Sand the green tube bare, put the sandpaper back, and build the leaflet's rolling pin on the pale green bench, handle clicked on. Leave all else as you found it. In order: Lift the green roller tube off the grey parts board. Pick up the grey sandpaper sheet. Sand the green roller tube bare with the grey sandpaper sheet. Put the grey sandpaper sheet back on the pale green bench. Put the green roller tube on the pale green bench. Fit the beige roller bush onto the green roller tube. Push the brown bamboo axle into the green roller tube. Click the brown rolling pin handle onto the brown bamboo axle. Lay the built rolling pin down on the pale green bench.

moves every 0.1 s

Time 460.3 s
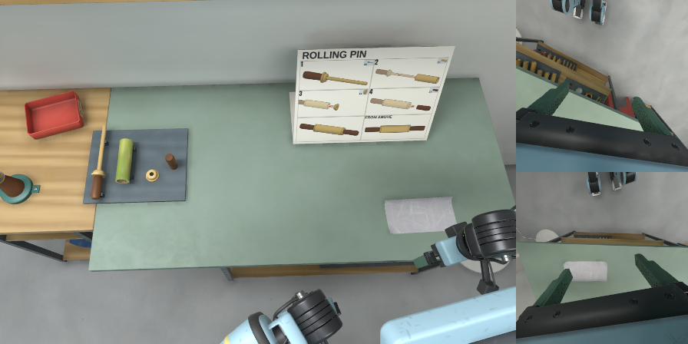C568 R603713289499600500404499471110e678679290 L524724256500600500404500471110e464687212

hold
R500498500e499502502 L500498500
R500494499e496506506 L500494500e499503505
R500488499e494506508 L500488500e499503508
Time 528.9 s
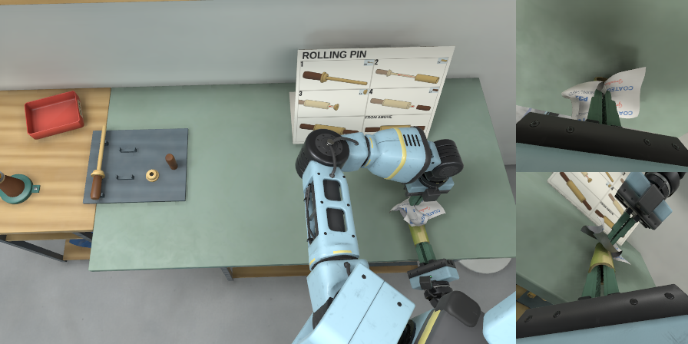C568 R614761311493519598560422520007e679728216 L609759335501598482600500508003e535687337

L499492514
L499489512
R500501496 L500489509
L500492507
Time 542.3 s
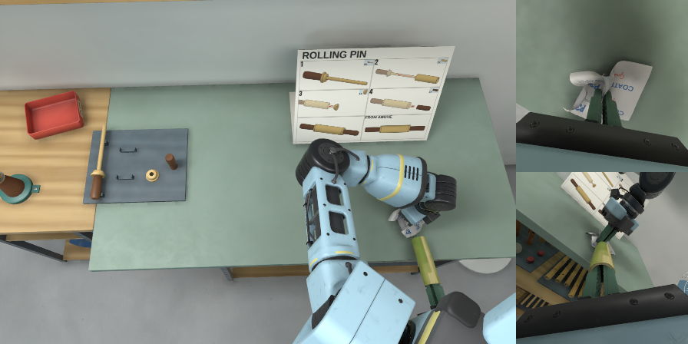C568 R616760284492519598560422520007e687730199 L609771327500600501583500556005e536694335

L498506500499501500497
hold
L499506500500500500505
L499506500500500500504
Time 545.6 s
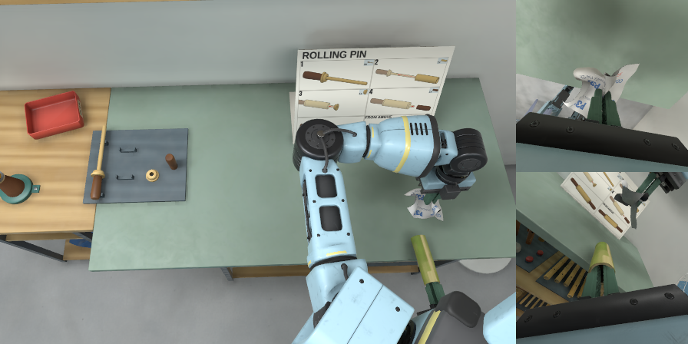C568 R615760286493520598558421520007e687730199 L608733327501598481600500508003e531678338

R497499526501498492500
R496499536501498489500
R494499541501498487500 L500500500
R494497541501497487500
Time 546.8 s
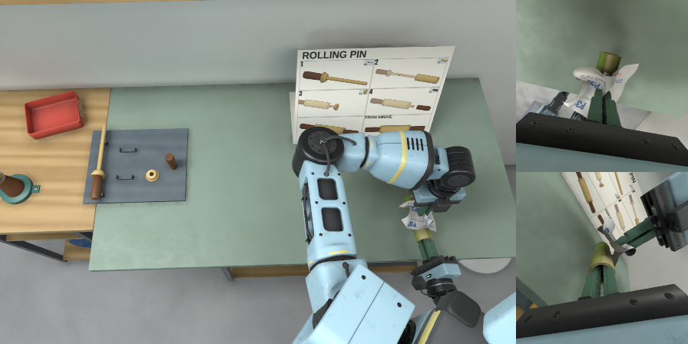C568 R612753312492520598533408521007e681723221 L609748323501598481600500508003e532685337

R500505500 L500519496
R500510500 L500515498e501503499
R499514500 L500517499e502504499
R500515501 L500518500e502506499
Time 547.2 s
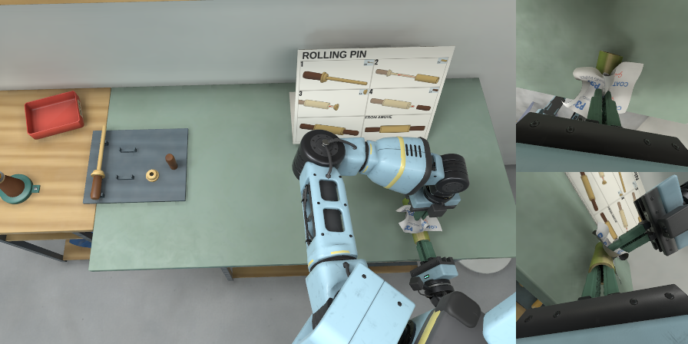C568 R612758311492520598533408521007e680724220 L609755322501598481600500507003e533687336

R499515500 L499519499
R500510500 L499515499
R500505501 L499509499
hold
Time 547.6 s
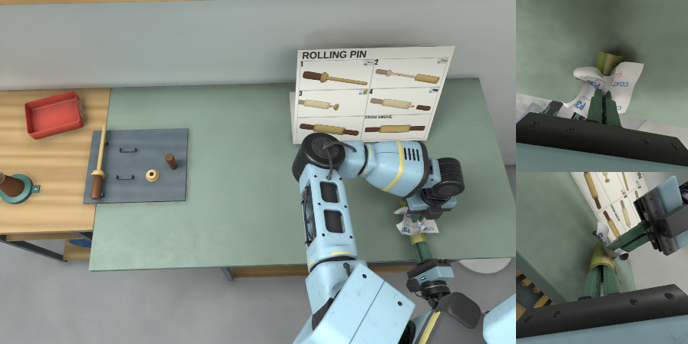C568 R612761311492518598533408520007e678726219 L609758322502598481600500507004e533689336

hold
hold
hold
L500506501
R500501502498501502500 L499507510
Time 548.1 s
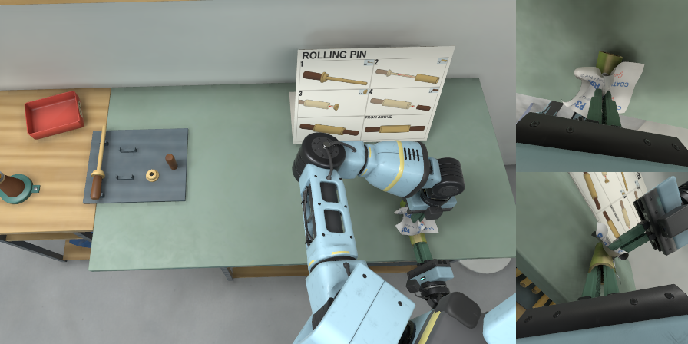C568 R612762311492518598533408519007e678726219 L609759322502598481600500507004e533689336

R501501502498501503500 L499509522
R501501502498501504500 L498512535
R501501502498501504500 L498512537
R501501501498501504500 L499507508
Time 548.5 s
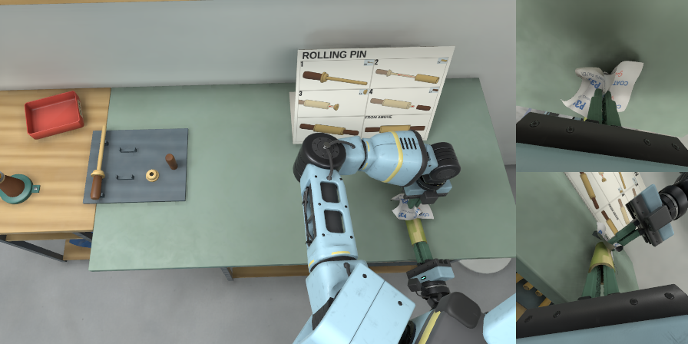C568 R612762311493518598538410520007e678727218 L609761334502598481600500507003e534690336

R501501501499500504500 L501501474
R501501501499500504500 L502497454
R501501501498501504500 L502496449
R501500502498501504500 L503496449e507501500
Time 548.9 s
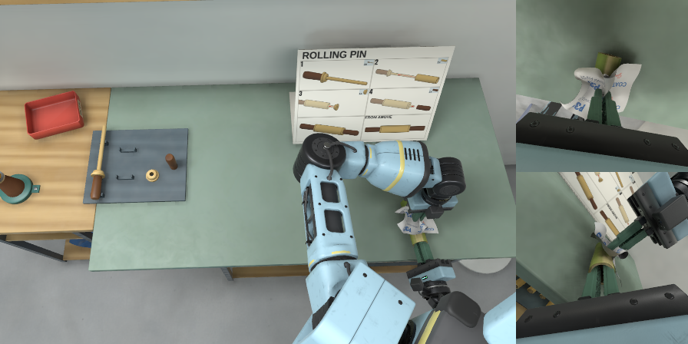C568 R613762311493518598544412519007e678728217 L610758320502598482600499508003e534690336

R501501502498501504500 L502497456
R501500502498501505500 L500503488
R501500502498501505500 L498509524
R501500502497501504500 L497513545
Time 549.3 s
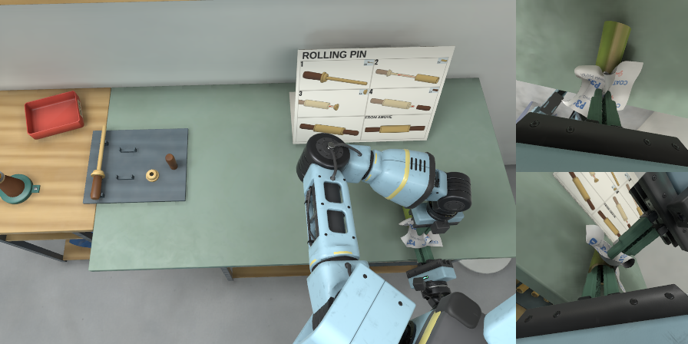C568 R613762311493517598550416519007e677729216 L611757315502598482600500507003e535690336

R501500501497501504500 L497514548
R501501500498501504500 L496515548
R501501500499501504500 L496514542
R501501500499501504500 L498508509
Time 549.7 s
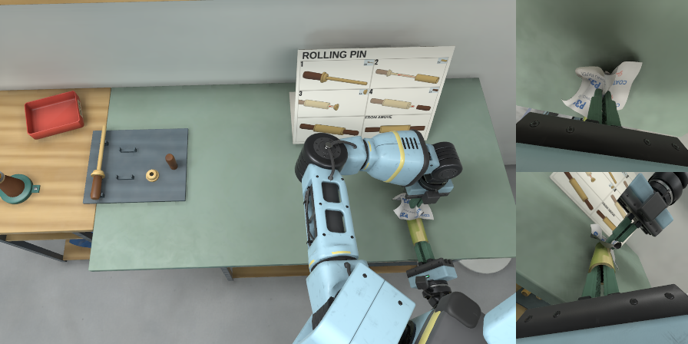C568 R613762312493518598555419519007e677729216 L610761335502598481600500507003e535690336

R501501500498501505500 L501501473
R501501500498501504500 L503497453e501500500
R501501501499500504500 L503496449e504500500
R501501502499500504500 L503496449
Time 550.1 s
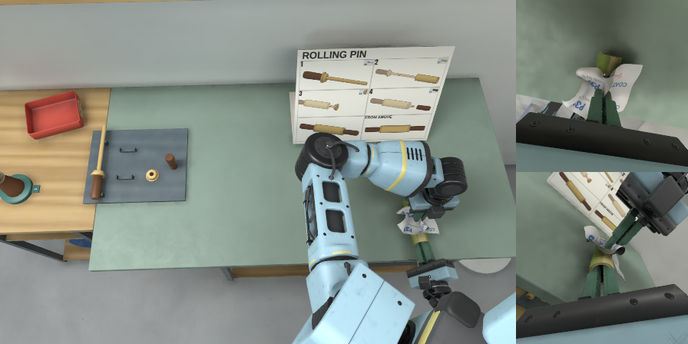C568 R614762311493518598561423518007e677730214 L611758320502598482600500508003e535689336

R501500502498501504500 L503497457
R501500502497501504500 L500503489
R501500502497501504500e502497503 L498509524
R500500502498501504500 L497513544
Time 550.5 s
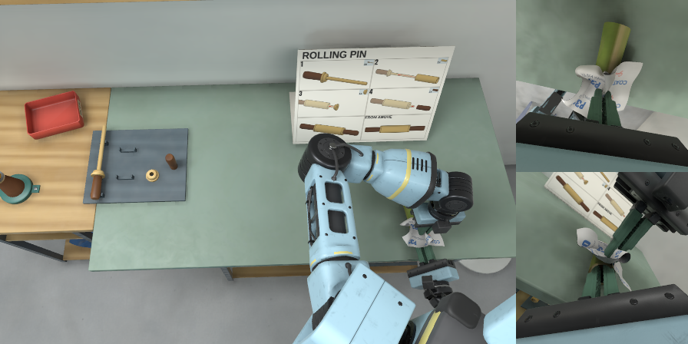C568 R614762311492518598566427518007e677730214 L612757315502598482600499507003e536690336

R500501502498501504500 L497514548
R501500502498501504500 L496514549
R501501501498501504500 L496513541
R501501500498501504500 L499507509
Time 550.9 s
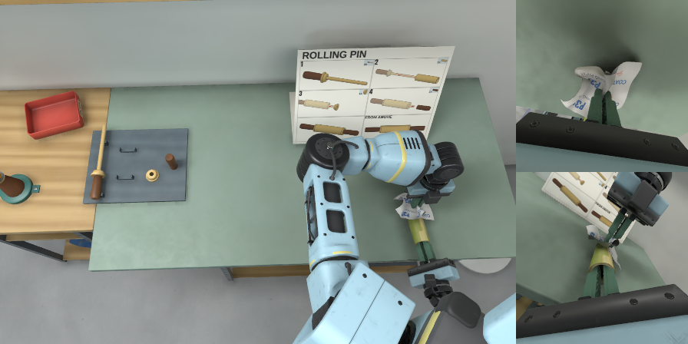C568 R614761312493518598571431518007e677731213 L611761335502598481600500507003e536690336

R501501500499501504500 L501500473e500499500
R501501500499501504500 L502497454e501499500
R501501501499500504500 L502497454
R501501502498500503500 L501500469
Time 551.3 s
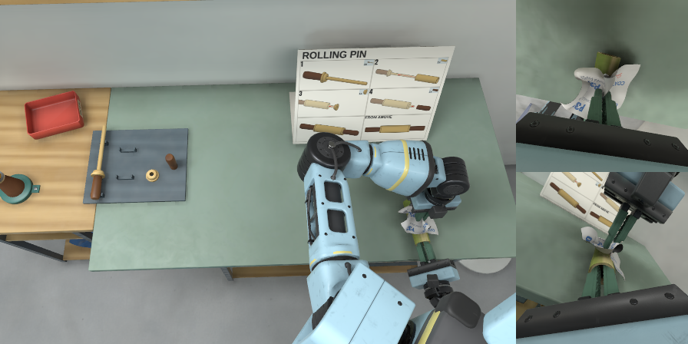C568 R615762311492518598575436517007e677731212 L612758321502598482600499508003e536689336

L499503487
hold
hold
hold
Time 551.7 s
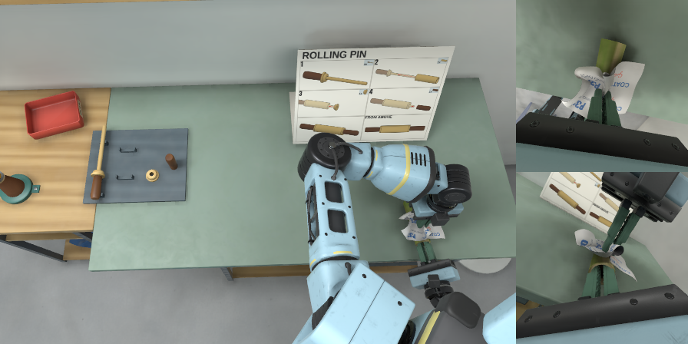C568 R615762311492518598576437517007e677732212 L612758318502598482600500508003e536690336

hold
hold
R500500502498500501500 L502501479
R501500502498501502500 L503499466
R501500502498501503500 L501503489
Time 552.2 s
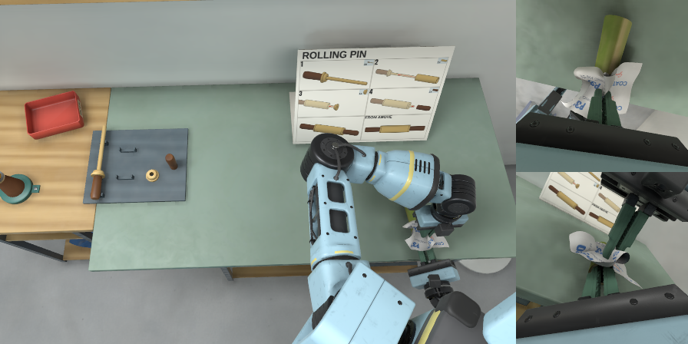C568 R615762311493517598577439517007e677732211 L613756310502598482600499507004e538690336

R501500502498501504500 L498509524
R501500502498501504500 L496513545
R500500501498501503500 L496514549
R501500501498501503500 L496514548
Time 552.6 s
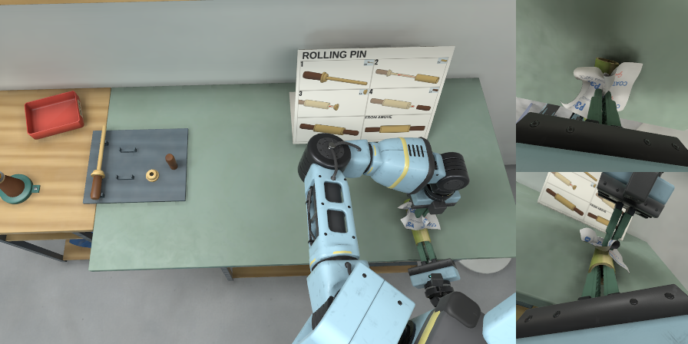C568 R615762312493518598581443516007e677732211 L612760328502598481600500507003e536690336

R501501501498500504500 L496513541
R501501501499500504500 L499507509e501499501
R500501500499501503500 L501501474
R500501500499501503500 L502497454
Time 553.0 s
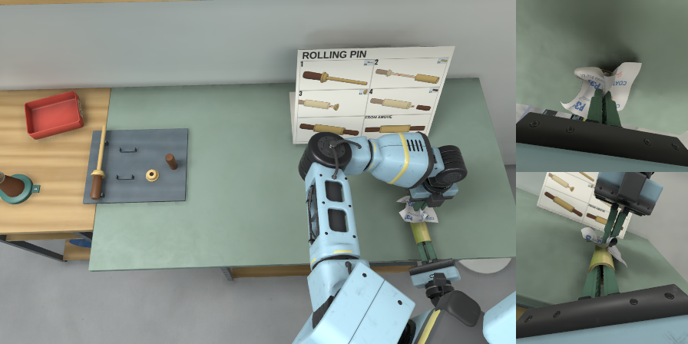C568 R615762312493518598584448516007e677733210 L612760328502598481600500508003e537689336

R501501501498501504500 L502496450
R501501502498500504500 L503496449
R501501502498500503500 L502497456
R501501502498501503500 L500503489
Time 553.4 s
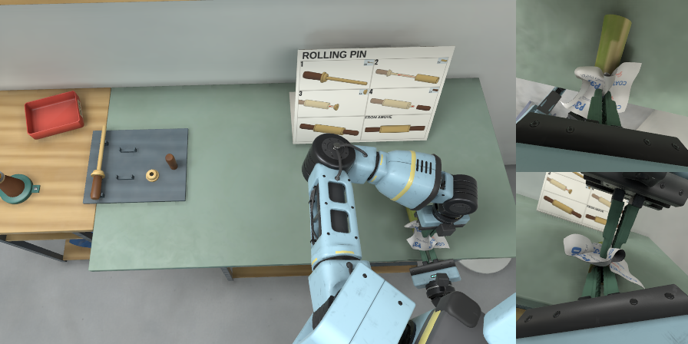C568 R616762311492518598586452515007e676734209 L614756311502598482600499507003e539690336

R501500502498501504500 L498510524
R501500502498501504500 L496513544
R500500501498501503500 L496514548
R500500501498501503500 L496515548e500499500
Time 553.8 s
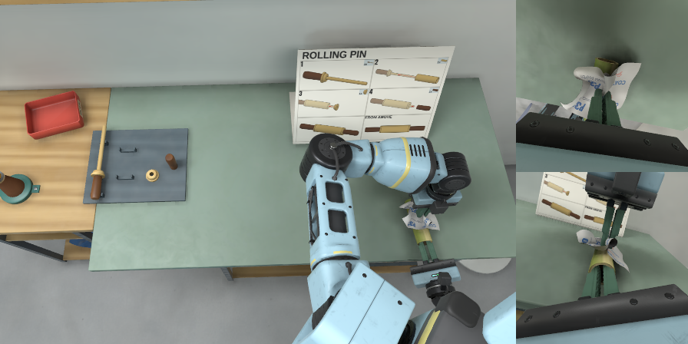C568 R616762312493518598589457515007e676734208 L613759328502598481600500507003e537690336

R501501501498501504500 L496513540
R501501501499501504500 L498508509
R501501500499501504500 L501501474
R501501500499501504500 L503498454
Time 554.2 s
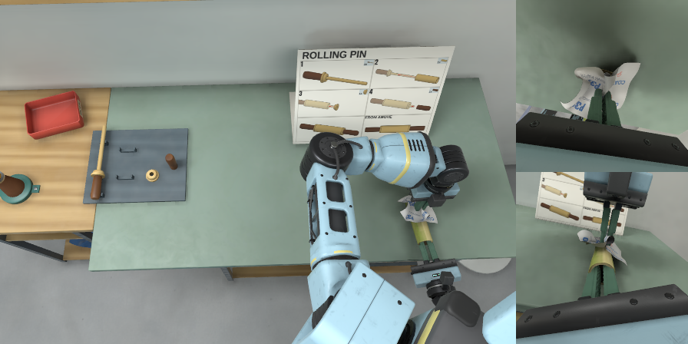C568 R616761312493518598592462514007e676735208 L613759328502598482600500508003e538690336

R501501501499500504500 L503497449
R501501501499500503500 L502497449
R500501502498501503500 L502498456
R500500502498501504500 L500504489
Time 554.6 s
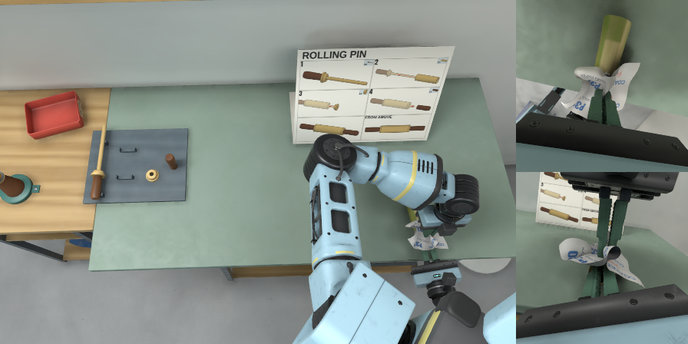C568 R616762311493517598593467513007e675735206 L615756311502598482600499507003e540691336

R501500502497501504500 L498510524e497498501
R501500502497501503500 L496513544
R501500501498501503500 L496515548
R501500501498500504500 L496515548
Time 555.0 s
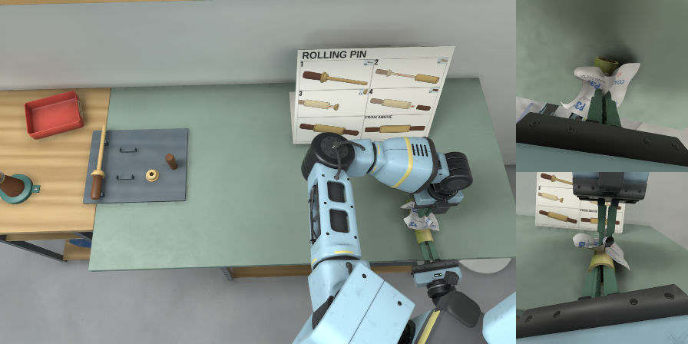C568 R617762312493518598595472512007e675736206 L614759328502598481600500507003e538690336

R501501501498500504500 L496514541
R500501501499501504500 L498508509
R500501500499501504500 L500502474
R500501501499501503500 L502498454
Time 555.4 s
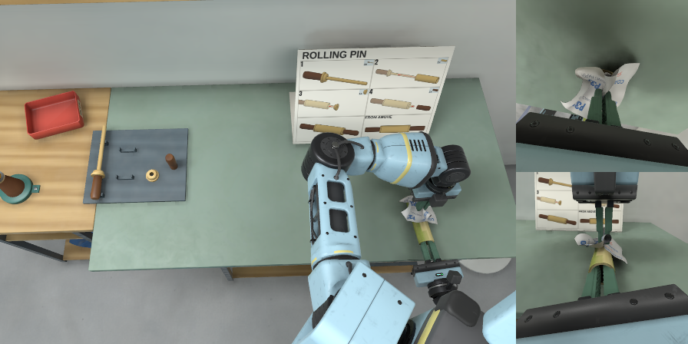C568 R617761312493519598597477512007e675736205 L614760331502598481600499508003e538690336

R501501501499500503500 L502497449
R501501501499500504500 L502497449e507501499
R500501501498501504500 L502498456
R500499502499501503500 L501503489
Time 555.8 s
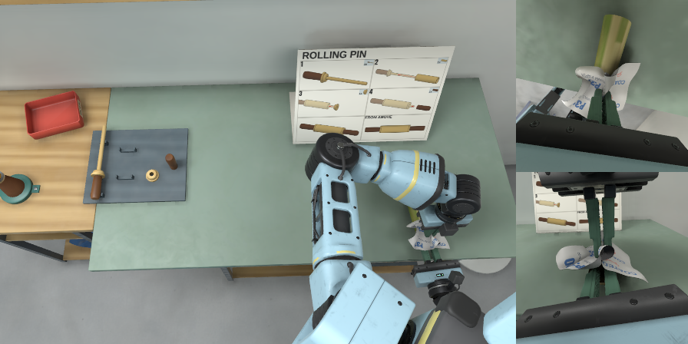C568 R617762311493519598598483510010e674737204 L616756311502598482600499507003e541690336

R500499502499500503500 L498509524
R500499502499500504500 L496513544
R500499501499501504500 L496514548
R501499500500501503500 L496514547
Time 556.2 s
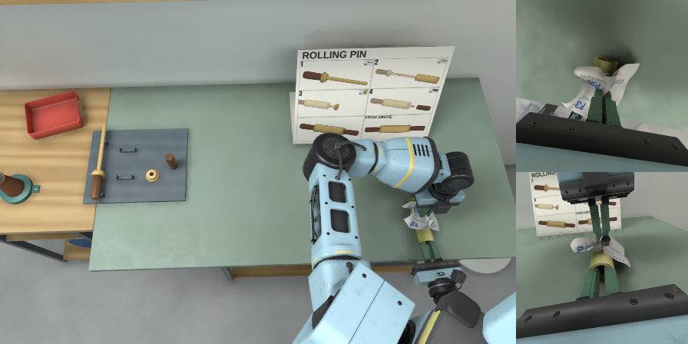C568 R617762312493519598599489510010e674737204 L615759329502598481600500507003e539690336

R501499500500501503500 L496513540
R501499500500501503500 L498508508
R501500500500501504500 L501501473
R501500500501501504500 L502497453e501500500
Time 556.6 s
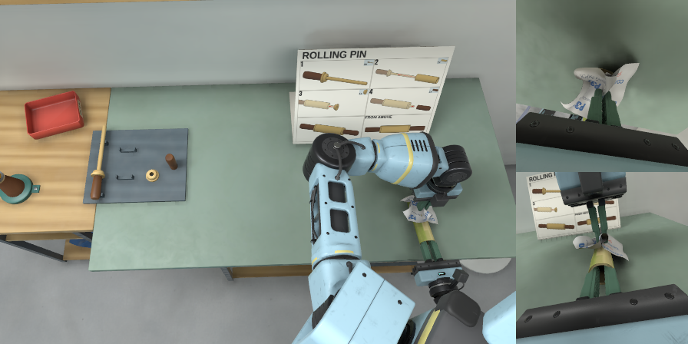C568 R618762312493520598599494509011e674737203 L615759328502598482600500508003e539690336

R501500500501500503500 L502497452e503500500
L501500470
L500503488
R500499502500501500500 L499504496
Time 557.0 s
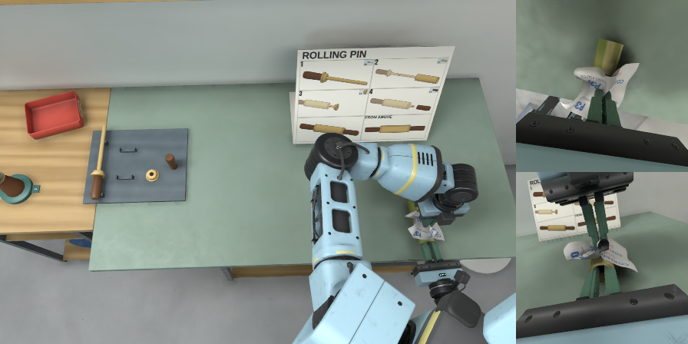C568 R618762311492519598600496509011e674738202 L616758319502598482600499508003e540690336

hold
R501499502
hold
hold
R501499502500500501500 L500501478
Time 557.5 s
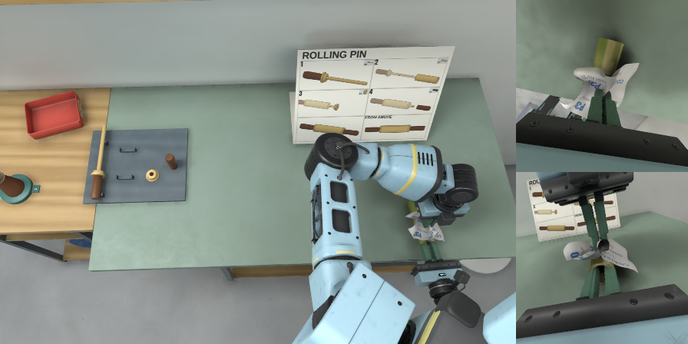C568 R618762312493519598600497508011e673738202 L616758318502598482600499507003e540690336

R501499502500500503500 L501499465
R501499502500501503500 L500503489
R501499502500501503500 L498509524
R501499502500501503500 L496513544
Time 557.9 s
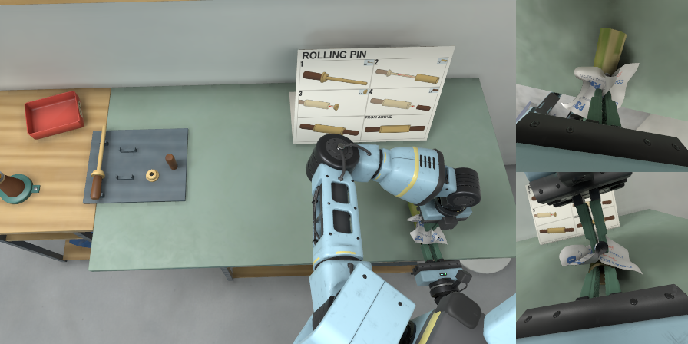C568 R618762312492519598600502507011e673738202 L616758318502598481600500507003e541690336

R501499501500501504500 L496514548
R501499500500501504500 L496514548
R501499500500501504500 L496513541
R501499500500501504500 L498508509e501500500
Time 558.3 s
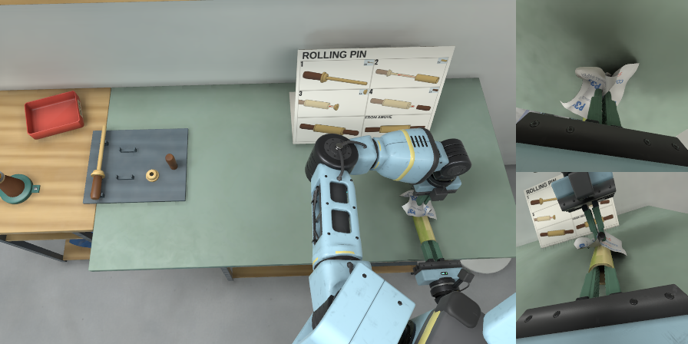C568 R618762312492520598600507506011e673739202 L615761336502598481600500508003e540690336

R501499500500501504500 L501501473e500499501
R501500500500501504500 L502498453
R501500500501501504500 L502497449
R501500501500501503500 L503497450
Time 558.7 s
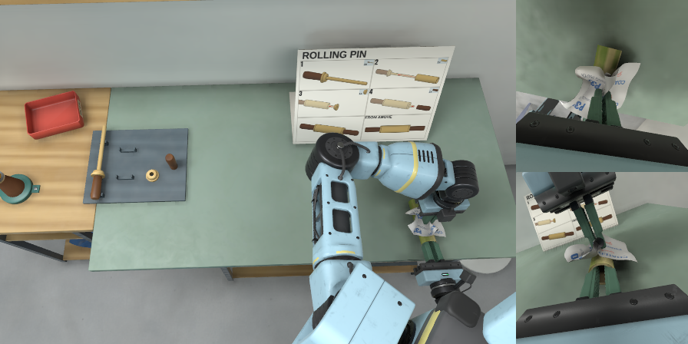C568 R619762312492519598599513505011e672740200 L617758318502598482600499508003e541690336

R501499502499501503500 L502497456
R501499502499501504500 L500503488
R501499502500501504500 L498510524
R501499502499501503500 L496514544
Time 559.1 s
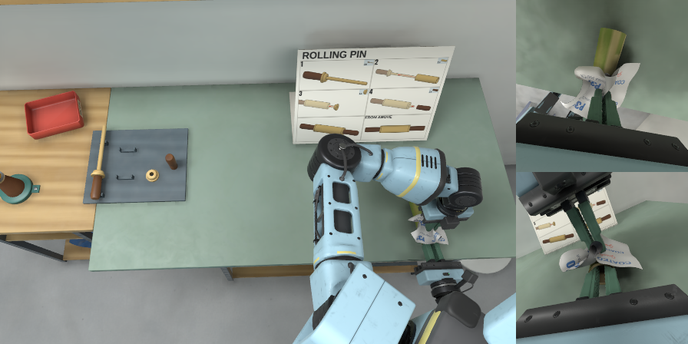C568 R619762312492519598598518504011e672740200 L617758318502598481600500507003e542690336

R501499501499501503500 L496514548
R501499501499501504500 L496515547e500499500
R501499500500501504500 L496514540
R501500500500501504500 L498508509
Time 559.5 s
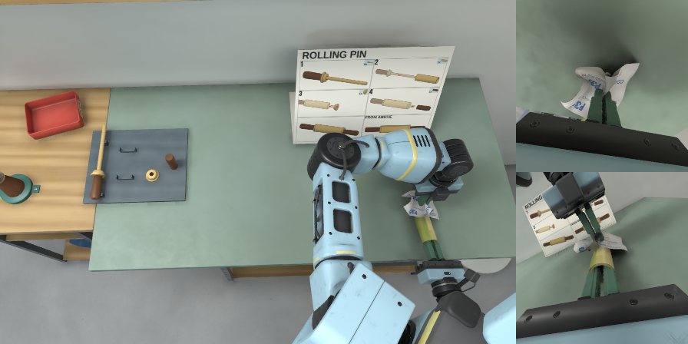C568 R619762312492520598597523503007e671740199 L616760335502598481600500507003e542689336

R500500500500501503500 L500502474
R500500500500501503500 L502498454
R501500500500501504500 L502497449
R501500501500501504500 L502497449
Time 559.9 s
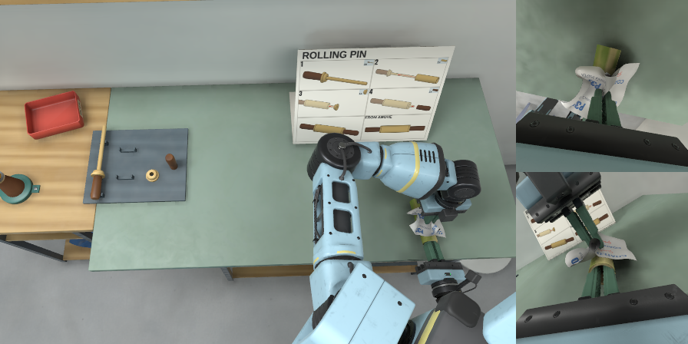C568 R620762312493519598596529502007e671741198 L618758318502598482600499508003e542690336

R501500502500501504500 L502498456
R501499502499501503500 L500504488
R501499502499501503500 L498510524
R501499502499501503500 L496514544e495498501
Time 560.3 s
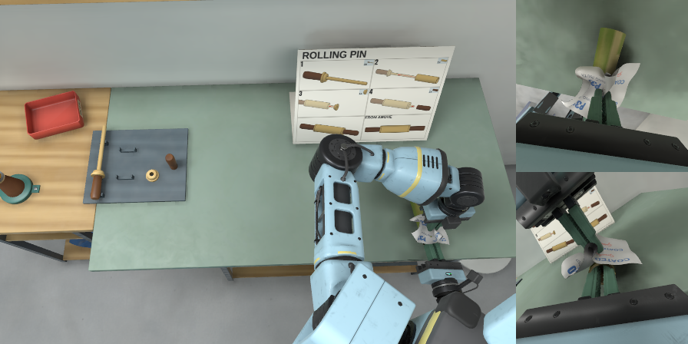C568 R620762312493519598594534501007e670742197 L618758318502598481600499507003e543691336

R500499501499501503500 L496515548
R501499500499500504500 L496515548
R501500500500500504500 L496514541
R500500500500501503500 L498508508
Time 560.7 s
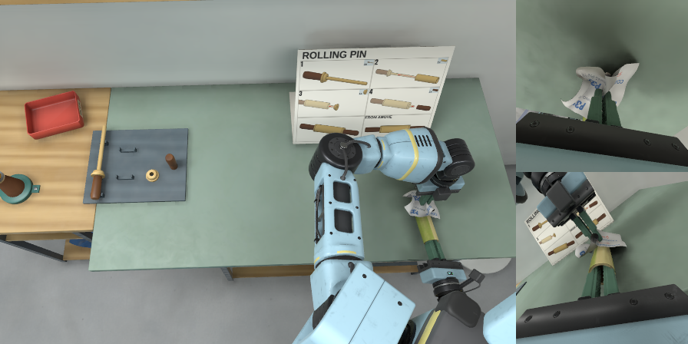C568 R620762312492519598592539500007e670742197 L617761336502598481600500508003e542690336

R500500500500501503500 L500502473
R501500500500501504500 L502498453
R501500500500501504500 L502497449
R501500501500501503500 L502497450e507501499
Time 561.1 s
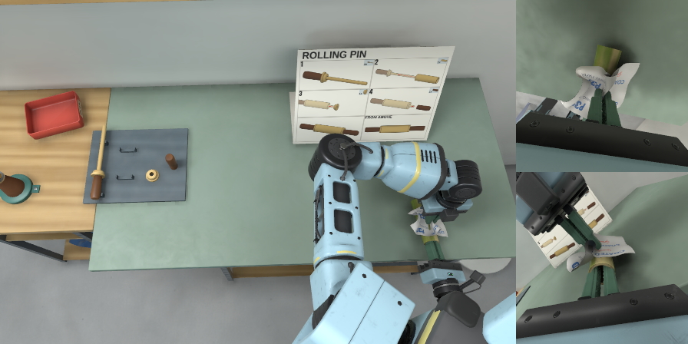C568 R620762312493519598590544498007e669743196 L618758319502598482600499508003e542690336

R501500502500500503500 L502497456
R501499502499500503500 L500503489
R501499502499501503500 L498509524
R500499502499501504500 L496513544
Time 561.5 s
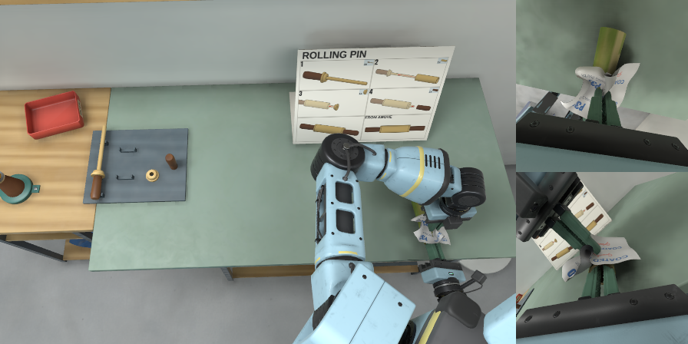C568 R621762312493519598587548497007e668743196 L619758318502598481600499507003e544690336

R500499501499501504500 L496514548
R501500500500501503500e502499501 L496515547
R501500500500501503500e501499500 L496514541
R501500500500500503500 L498508509
